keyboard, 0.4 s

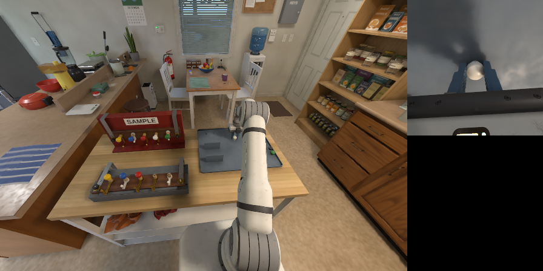R 234 704 741, 0 100 0, 99 0 11, 27. Base. Camera 731, 0 68 73, 100 0 0

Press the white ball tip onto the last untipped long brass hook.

> a26 r43 s19 x27
